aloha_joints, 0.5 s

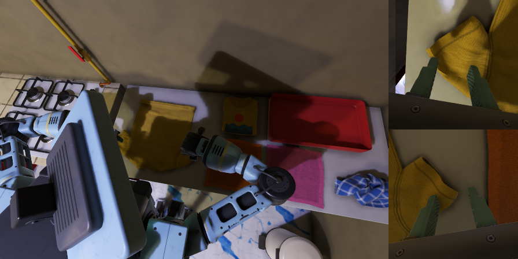R joints 116 60 -101 132 78 -80 74, 379 -242 48, 2 0 -100, 0 -100 0, 42. L joints 115 50 -100 127 79 -81 79, 396 195 47, 1 0 -100, 0 -100 0, 43. Torso joints 378. Base. Camera 202 -351 898, 33 16 -93, 17 -98 -11
[2.009, 0.867, -1.745, 2.223, 1.386, -1.416, 1.377, 0.39, 2.016, 1.042, -1.764, 2.309, 1.359, -1.402, 1.289, 0.38, 0.378, 0.000, 0.000, 0.000]

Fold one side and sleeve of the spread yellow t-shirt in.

[2.058, 0.692, -1.715, 2.028, 1.361, -1.407, 1.365, 0.63, 2.067, 0.794, -1.728, 2.111, 1.346, -1.401, 1.347, 0.64, 0.378, 0.000, 0.000, 0.000]
